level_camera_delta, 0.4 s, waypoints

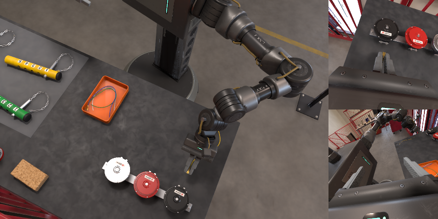R -183 675 754, 88 37 -29, -37 17 -91, 110. L 159 949 211, -28 74 -61, -91 0 42, 7. Base. Camera 1017, 7 90 42, 100 -8 0

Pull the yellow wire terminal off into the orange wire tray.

R499500500 L421355540500500500493 B500500500
